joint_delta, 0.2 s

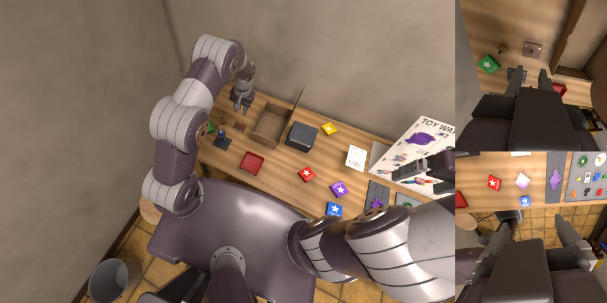R joints 42 2 15 107 0 56 -42, 307 -410 1152, 0 0 -100, 0 -100 0, 94. L joints -4 38 29 72 0 41 -1, 522 152 948, 0 0 -100, -9 -100 0, 34. Torso joints 776. Base. Head 20 64. Camera 0 21 1631, 40 15 -90, 35 -94 0

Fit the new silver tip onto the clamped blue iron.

L501537511484501465499500 B500500500 E499500
